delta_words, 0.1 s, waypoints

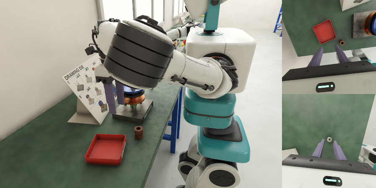R 48 487 1117, 0 100 0, 88 0 -48, 38. L -102 329 537, 0 100 0, 35 0 94, 54. Base. Camera 1394, -2 47 88, 100 5 0

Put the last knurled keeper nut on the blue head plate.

R down 16 ccw 1 L right 1 tipaway 0 B500500500
